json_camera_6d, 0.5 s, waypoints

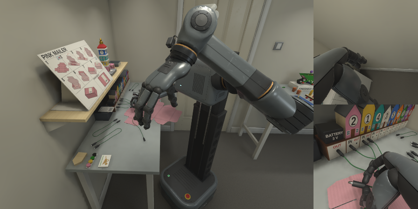R -210 23 1325, -36 89 29, -41 -42 81, 0, tips 16 33 108, 24 53 109, 6 45 63, -14 43 57. L 3 15 407, 0 86 51, 79 -31 53, 96, tips 17 13 122, 29 -106 123, 6 -107 125, -18 -107 121. Base. Camera 743, 0 -86 -51
{"right": {"position": [-0.210, 0.023, 1.325], "rotation": [-0.839, -0.169, -0.517, -0.412, -0.424, 0.807], "gripper": 0.000, "thumb": [0.016, 0.033, 0.108], "index": [0.024, 0.053, 0.109], "middle": [0.006, 0.045, 0.063], "ring": [-0.014, 0.043, 0.057]}, "left": {"position": [0.003, 0.015, 0.407], "rotation": [-0.612, -0.402, 0.681, 0.791, -0.312, 0.526], "gripper": 0.096, "thumb": [0.017, 0.013, 0.122], "index": [0.029, -0.106, 0.123], "middle": [0.006, -0.107, 0.125], "ring": [-0.018, -0.107, 0.121]}, "base": [0.000, 0.000, 0.000]}

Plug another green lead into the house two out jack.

{"right": {"position": [-0.254, -0.014, 1.393], "rotation": [-0.915, -0.329, -0.232, -0.048, -0.482, 0.875], "gripper": 0.000, "thumb": [0.020, 0.045, 0.102], "index": [0.023, 0.043, 0.103], "middle": [0.006, 0.045, 0.063], "ring": [-0.013, 0.043, 0.057]}, "left": {"position": [0.003, 0.015, 0.407], "rotation": [-0.612, -0.402, 0.681, 0.791, -0.312, 0.526], "gripper": 0.096, "thumb": [0.017, 0.013, 0.122], "index": [0.029, -0.106, 0.123], "middle": [0.006, -0.107, 0.125], "ring": [-0.018, -0.107, 0.121]}, "base": [0.000, 0.000, 0.000]}
